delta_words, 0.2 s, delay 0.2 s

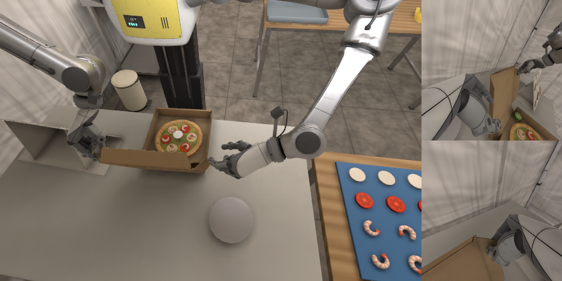R -325 499 281, 36 88 -31, -87 19 -46, 0, tips 19 51 131, 18 64 136, 7 49 68, -11 47 60. L 10 503 285, -61 59 53, 65 -3 76, 24, tips 14 -23 134, 17 -79 135, 7 -47 81, -11 -44 71. Base. Camera 1603, -2 84 55, 100 3 0

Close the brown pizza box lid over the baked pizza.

R left 1 near 1 tipaway 0t500515492i502482494m500500500r500499500 L left 18 down 21 near 47 tipaway 15 cw 10 tipright 1 close 1t500500500i500500500r500500500 B500500500
